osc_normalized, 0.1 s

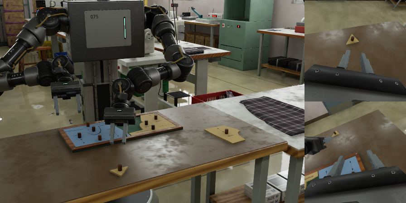R 456 -248 141, 76 -6 -65, -8 -100 0, 70. L 639 -107 70, 69 -30 -66, -40 -92 -1, 32. Camera 1723 -382 563, -89 33 -30, 35 94 -1

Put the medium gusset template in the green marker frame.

[0.000, 0.000, 0.000, 0.000, 0.000, 0.000, -0.26, 0.119, -0.018, -0.019, 0.000, -0.017, -0.034, 0.42]
